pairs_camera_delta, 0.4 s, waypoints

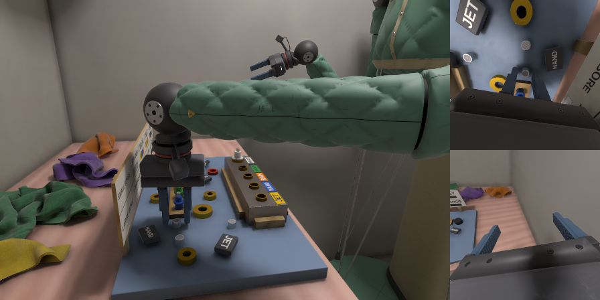R 114 -306 1016, -92 29 28, 5 -61 79, 110. L -94 128 495, -1 95 31, -100 1 -7, 30. Camera 322, 1 -95 -31

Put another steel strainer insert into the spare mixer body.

R: position x=+0 y=+0 z=+0 | L: position x=+0 y=+3 z=+2 rotation rx=+0.0 ry=+0.0 rz=+0.1 grip=-22
